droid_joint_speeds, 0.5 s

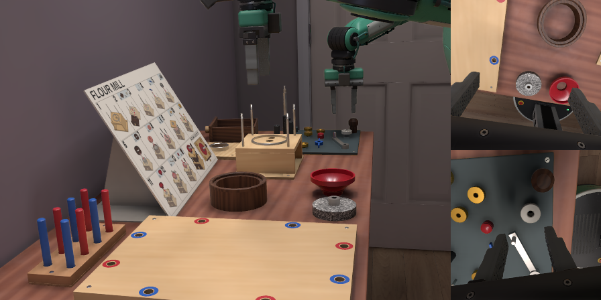R joints 91 79 -108 131 -101 77 -42, 398 -361 896, 0 0 -100, -99 -10 0, 45. L joints 106 56 -92 111 -78 97 -124, 529 278 1099, 0 0 -100, 0 -100 0, 110. Torso joints 635. Base. Camera 317 1379 1253, 24 -93 -26, -97 -24 -6

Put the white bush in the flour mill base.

[-0.07, 0.04, -0.03, -0.01, -0.07, -0.06, 0.16, 0.59, 0.00, 0.00, 0.00, 0.00, 0.00, 0.00, 0.00, 0.00, 0.000, 0.000, 0.000, 0.000]
